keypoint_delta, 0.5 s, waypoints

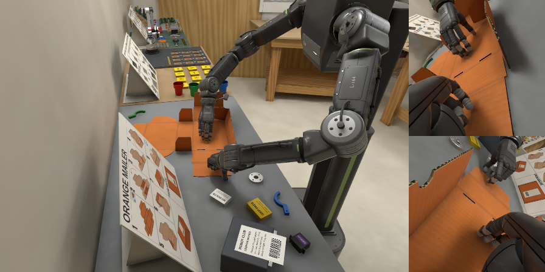R 19 649 971, -1 100 -1, -9 -1 -100, 81, tips 13 -10 103, 18 89 104, 3 89 105, -11 90 102, -24 88 86. L 53 662 726, -5 99 11, 39 12 -91, 29, tips 13 -11 91, 13 -68 92, 5 -37 62, -8 -34 56, -18 -33 50. Base. Camera 1463, 0 57 82, 100 1 0

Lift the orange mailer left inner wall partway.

R499511495505496511506506511t500500500i500500500m500508500r500500500l501500500 L498496505498500506502500498t500500499i500500500m500500500r500500500l500500500 B500500499
